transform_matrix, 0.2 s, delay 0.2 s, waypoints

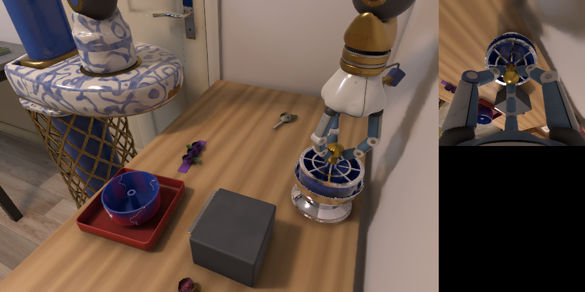R 658 -97 943, -1 1 -100, 38 -93 -1, 25, tips 0 -22 147, 17 9 146, -18 8 146. Base. Camera 643 -525 1256, -35 70 -62, 90 43 -3
matrix: 0.926 0.379 -0.006 0.658 0.379 -0.926 0.006 -0.097 -0.003 -0.008 -1.000 0.943; gripper: 0.025; thumb: 0.000 -0.022 0.147; index: 0.017 0.009 0.146; middle: -0.018 0.008 0.146
base: 0.000 0.000 0.000

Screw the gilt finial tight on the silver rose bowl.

matrix: 0.303 0.953 -0.006 0.658 0.953 -0.303 0.003 -0.097 0.001 -0.006 -1.000 0.943; gripper: 0.032; thumb: 0.000 -0.026 0.146; index: 0.021 0.011 0.145; middle: -0.020 0.011 0.146
